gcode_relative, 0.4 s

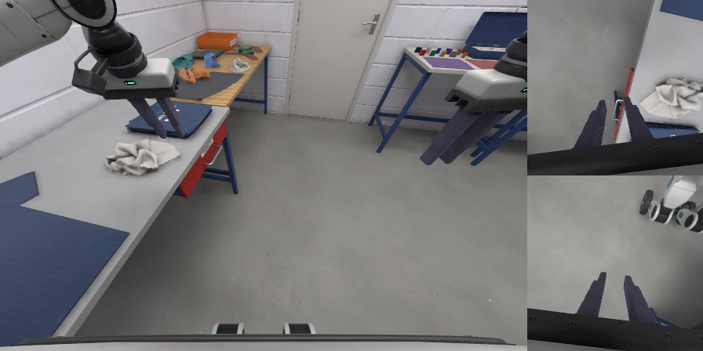R 434 -381 1031, 0 0 -100, -9 100 0, 35. L 530 233 1031, 26 2 -97, -9 100 0, 34. Base. Head 0 48. Camera 149 0 1289, 67 0 -74, 0 -100 0

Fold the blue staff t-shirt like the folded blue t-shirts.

T1 G91 G1 X0.4 Y0.8 Z-0.8 A0.1 B-0.1 C0.5 S34.5
T2 G91 G1 X-0.9 Y0.0 Z-0.2
M100 (base) 10.7 0.1 3.4
